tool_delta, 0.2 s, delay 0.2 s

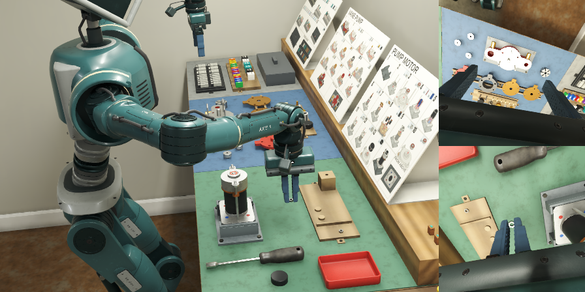R 115 731 1160, 2 100 1, -100 2 -3, 9. L -109 543 1815, 0 100 0, -16 0 99, 110. Base. Camera 845, -3 45 89, 100 8 0

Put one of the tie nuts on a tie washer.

R493537474499499422497 L500500500 B500500500
